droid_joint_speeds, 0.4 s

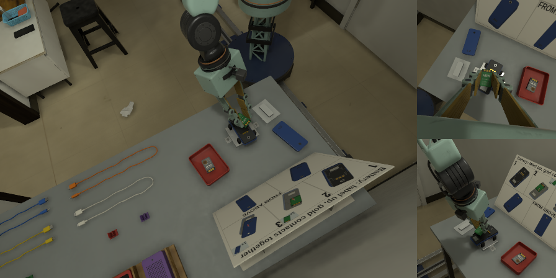R joints 4 50 105 51 27 -114, 846 67 857, 14 35 -93, 90 -44 -3, 32. Torso joints 166. Base. Camera 1228 150 1569, -35 -22 -91, -28 95 -13

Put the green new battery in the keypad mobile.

[-0.11, -0.01, 0.06, -0.08, -0.34, 0.90, 0.87, 0.000, 0.000, 0.000, 0.000]
